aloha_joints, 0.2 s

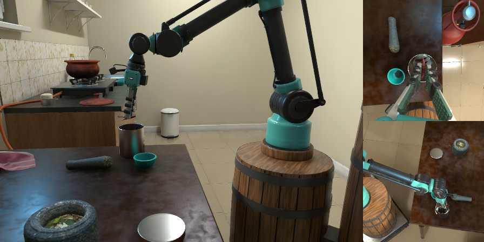R joints -45 18 120 -3 79 -165, 666 393 163, 17 10 -98, 50 -86 0, 10. Camera -112 1059 385, 60 -76 -24, -78 -62 0
[-0.778, 0.312, 2.099, -0.047, 1.372, -2.885, 0.09]

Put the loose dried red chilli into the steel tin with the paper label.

[-0.777, 0.339, 2.158, -0.047, 1.372, -2.885, 0.06]
